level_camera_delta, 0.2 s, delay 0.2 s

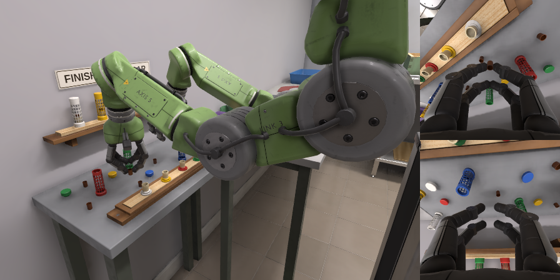R -154 283 752, -35 90 26, -58 1 -81, 15, tips 18 -15 145, 18 15 145, -18 15 145, -18 -15 145. L -221 313 594, -9 97 23, -94 0 -34, 7, tips 19 11 146, 18 -12 146, -18 -6 144, -18 6 144. Base. Camera 1191, 0 38 92, 100 1 0

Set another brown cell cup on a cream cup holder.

R454555505494495491506t500497502i500503502m500504502r500496502 L516496482500466500493t500496498i500506497m500501499r500499499 B500500500
